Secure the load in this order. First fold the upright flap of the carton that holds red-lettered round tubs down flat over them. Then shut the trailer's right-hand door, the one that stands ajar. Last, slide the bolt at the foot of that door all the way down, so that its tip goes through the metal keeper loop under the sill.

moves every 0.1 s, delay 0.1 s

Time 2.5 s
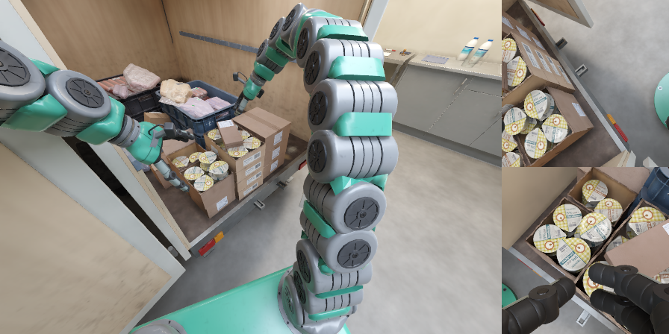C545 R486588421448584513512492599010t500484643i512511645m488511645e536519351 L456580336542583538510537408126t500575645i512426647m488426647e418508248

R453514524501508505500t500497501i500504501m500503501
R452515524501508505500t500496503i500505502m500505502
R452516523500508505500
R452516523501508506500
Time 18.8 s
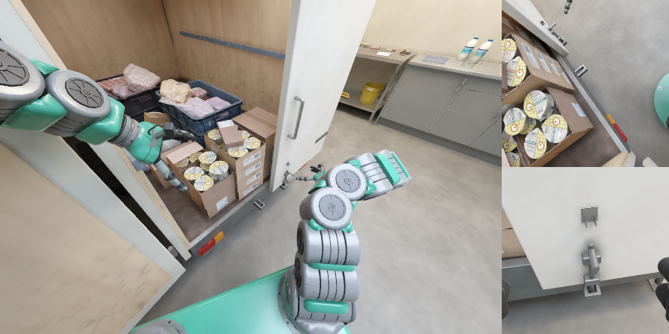C545 R588699433448552568579500561125t500427646i512570648m488570648e618610351 L456580336542583538510537408126t500575645i512426647m488426647e418508248

R512486483
R505494493499500500500
hold
hold
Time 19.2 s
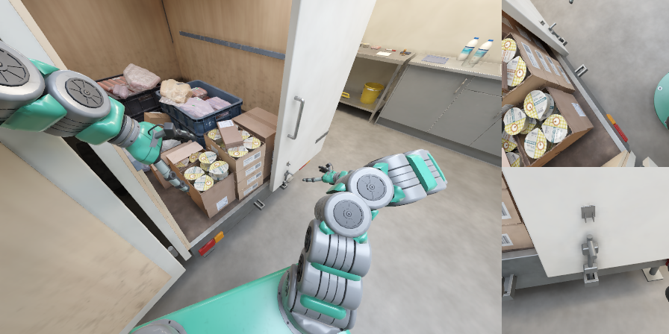C545 R593692425450554567580499560126t500425645i512574647m488574647e625601343 L456580336542583538510537408126t500575645i512426647m488426647e418508248

hold
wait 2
R501499500
hold
hold
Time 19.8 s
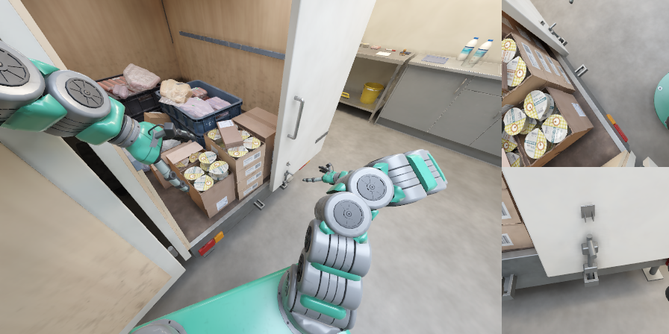C545 R593692425450554567580500560126t500425645i512574647m488574647e625601343 L456580336542583538510537408126t500575645i512426647m488426647e418508248

hold
hold
hold
hold
